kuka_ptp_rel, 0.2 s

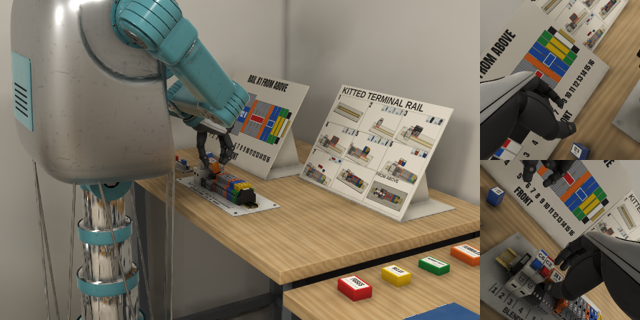R joints 50 -14 -93 75 9 -90 90, 371 148 897, 3 -4 -100, 100 3 3, 34, tips 15 23 124, 21 72 125, 4 72 125. L joints 16 43 -18 107 41 -66 8, 468 296 947, -1 0 -100, -95 30 1, 22, tips 15 -21 125, 16 -72 125, 6 -44 74. Torso joints 419. Base. Camera -446 -1428 1402, 48 84 -27, 87 -50 0

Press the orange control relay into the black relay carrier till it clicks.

R: PTP_REL {A1 -2.75, A2 0.72, A3 -0.13, A4 1.92, A5 -6.61, A6 -1.59, A7 1.54}
R: GRIP(33.8)
L: PTP_REL {A1 0.04, A2 -0.01, A3 -0.01, A4 -0.07, A5 0.03, A6 0.01, A7 -0.04}
L: GRIP(21.9)
